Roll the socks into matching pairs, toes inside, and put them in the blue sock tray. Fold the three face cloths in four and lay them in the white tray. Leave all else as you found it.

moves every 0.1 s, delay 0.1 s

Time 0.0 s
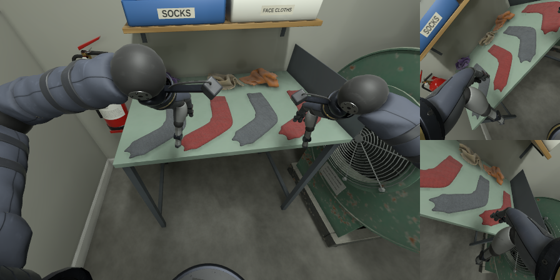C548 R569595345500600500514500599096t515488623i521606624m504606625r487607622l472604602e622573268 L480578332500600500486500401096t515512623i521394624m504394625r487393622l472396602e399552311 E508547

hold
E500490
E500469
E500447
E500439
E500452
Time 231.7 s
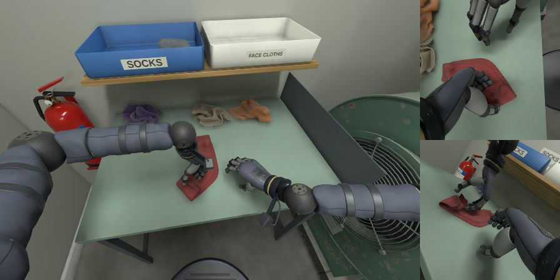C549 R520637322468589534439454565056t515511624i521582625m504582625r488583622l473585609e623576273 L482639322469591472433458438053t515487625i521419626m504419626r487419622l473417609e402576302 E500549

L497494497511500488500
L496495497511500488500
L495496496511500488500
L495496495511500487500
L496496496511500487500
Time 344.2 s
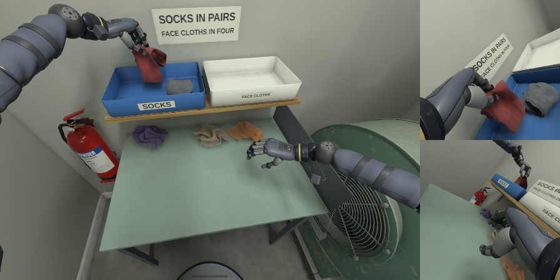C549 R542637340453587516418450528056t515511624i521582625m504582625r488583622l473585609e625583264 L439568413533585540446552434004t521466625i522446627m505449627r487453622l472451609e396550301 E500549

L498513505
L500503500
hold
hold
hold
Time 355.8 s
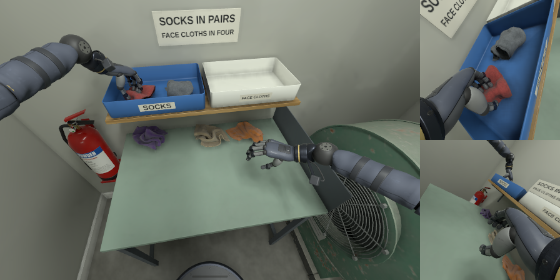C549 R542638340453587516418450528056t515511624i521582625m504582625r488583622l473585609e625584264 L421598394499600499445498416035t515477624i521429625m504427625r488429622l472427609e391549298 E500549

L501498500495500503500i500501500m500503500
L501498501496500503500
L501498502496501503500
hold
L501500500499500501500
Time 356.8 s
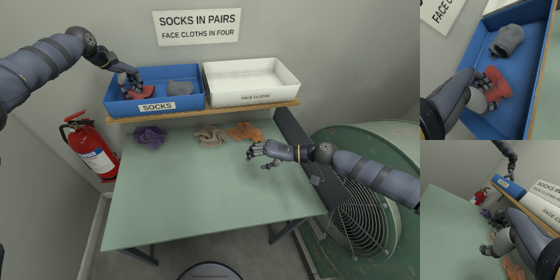C549 R542639340453587516418450528056t515511624i521582625m504582625r488583622l473585609e625584264 L422596394495600492445490417033t515477624i521430625m504430625r488429622l472427609e396547301 E500549

L499478499503499498500
L500473499505498497500
L501471499506497496500
L501473499507496496500
L502472499507495496500e488488488
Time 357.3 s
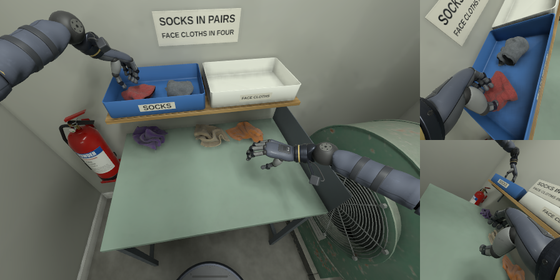C549 R542638340453587516418450528056t515511624i521582625m504582625r488583622l473585609e625584264 L422583394500600501449501414033t515477624i521430625m504430625r488429622l472427609e391543297 E500549

L503474499506495496500
L503478499505496497500
L503485500504497498500
L502493500502499499500
L500498500
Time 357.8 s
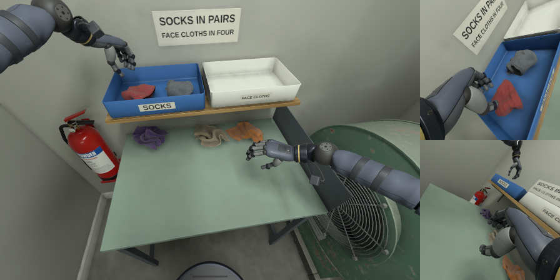C549 R542638340453587516418450528056t515511624i521582625m504582625r488583622l473585609e625584265 L424573394504599509454510412033t515477624i521430625m504430625r488429622l472427609e388539294 E500549

hold
hold
R499497499500503500500t500505500i500496500m500496500r500496500l500495500 L503496490501500499500t500504500i500495500m500495500r500495500l500495500
R498493497500505499500t500506500i500495500m500495500r500495500l500494500 L506491479503500498500t500505500i500494500m500494500r500494500l500494500
R497490496499508499500i500495500m500495500r500495500 L509488467505501498500t500505500
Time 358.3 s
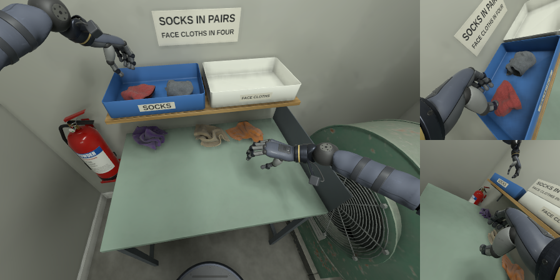C549 R542637339454587518419451531050t515514624i521579625m504579625r488580622l473581609e625583263 L425572390506599511454512412039t515480624i521426625m504426625r488426622l472423609e384539289 E500549

R495488495499510498500t500504500i500498500m500499500 L511489459505501497500
R495488495499511498500t501512498i500494499m500497499 L513492457505501497500e475498468
R496488496499510498500t500502500i500498500m500499500 L515497458504501497500
R497490497498509498500t500498500i501500500 L517503457504501497500
R496491498499508499500i500502500 L518508458503501498500
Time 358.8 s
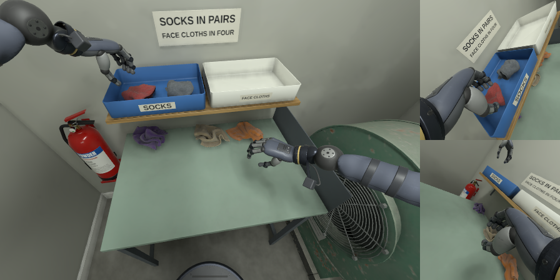C549 R540632338461589523424454547040t515521624i521575625m504576625r488578622l473579609e629574263 L432569369511597520454523414044t515482624i521424625m504424625r488423622l472421609e371540273 E500549

R493493498499507499500 L516510464502501498500
R493494498499506499500i500501500e498468518 L514511470502501498500
R498493498499505500500e496461518 L512511474502501499500
R499491497499505501500 L512512476502501499500
R498491497499506501500e497473510 L514514476502501498500
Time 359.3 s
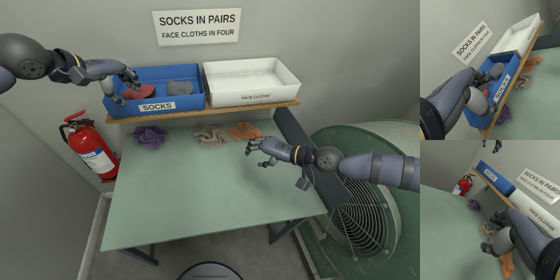C549 R538626337464589527431455556044t515518624i521576625m504576625r488578622l473579609e628556270 L441575351514596525453529416044t515482624i521424625m504424625r488423622l472421609e366544263 E500549

R500493498499507498500 L514516476502501498500
R500494496498509497500e496483506 L515520477502501499500
R498491497499510497500 L517524479502500499500
R497492496498509498500 L517530480
R496490497498509499500e495485506 L517534481501500499500
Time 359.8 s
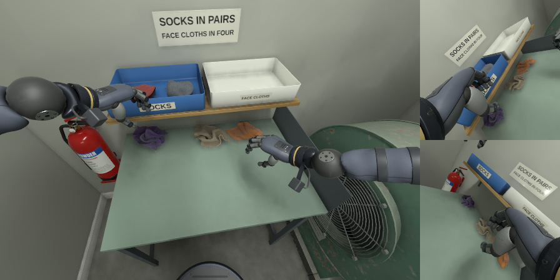C549 R537623336471591530438458567044t515518624i521576625m504576625r488577622l473579609e626546274 L448586341516595528454532417044t515482624i521424625m504424625r488423622l472421609e364549260 E500549

R495489497498510499500e497490504 L517538483502501499500
R496489497499510498500e497493504 L517542485502501499500
R496489497499509498500e496494505 L517545487502500499500
R496490497499509498500e498497504 L515545491502500499500
R496492498499507499500e499499503 L512538495
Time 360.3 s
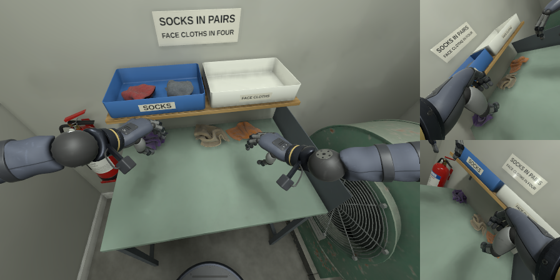C549 R535617334479592532450462577044t515518624i521576625m504576625r488577622l473579609e624542276 L457609333518593531454536419044t515483624i521424625m504424625r488423622l472421609e365557265 E500549

R497495498499505499500e499499503 L508527498501500499500
R499497499 L504513499
hold
hold
R500500499
